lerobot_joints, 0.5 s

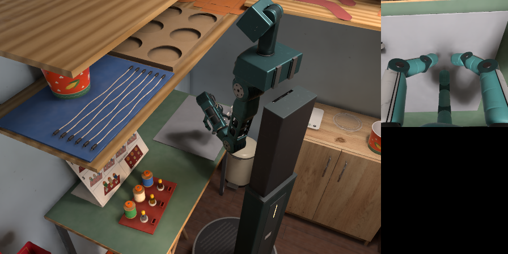R joints 6 1 118 -44 -114 -108, 353 -100 977, 0 1 -100, 15 99 1, 24, tips 0 -21 152, 18 10 152, -17 10 153. Torso joints 818. Base. Camera -610 916 2223, 56 -50 -66, -66 -75 1
{"j1.pos": 6.4, "j2.pos": 0.9, "j3.pos": 118.3, "j4.pos": -44.1, "j5.pos": -113.6, "j6.pos": -108.2, "grip.pos": 16, "thumb_x.pos": 0.0, "thumb_y.pos": -20.5, "thumb_z.pos": 152.4, "index_x.pos": 17.6, "index_y.pos": 10.2, "index_z.pos": 152.4, "middle_x.pos": -17.2, "middle_y.pos": 10.0, "middle_z.pos": 152.5, "t1.pos": 817.7, "forward.pos": 0.0, "left.pos": 0.0, "turn_left.pos": 0.0}

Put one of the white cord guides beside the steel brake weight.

{"j1.pos": 21.1, "j2.pos": 13.6, "j3.pos": 99.5, "j4.pos": -43.8, "j5.pos": -112.2, "j6.pos": -99.8, "grip.pos": 16, "thumb_x.pos": 0.0, "thumb_y.pos": -19.9, "thumb_z.pos": 152.5, "index_x.pos": 17.6, "index_y.pos": 10.4, "index_z.pos": 152.4, "middle_x.pos": -17.6, "middle_y.pos": 10.0, "middle_z.pos": 152.6, "t1.pos": 817.7, "forward.pos": 0.0, "left.pos": 0.0, "turn_left.pos": 0.0}
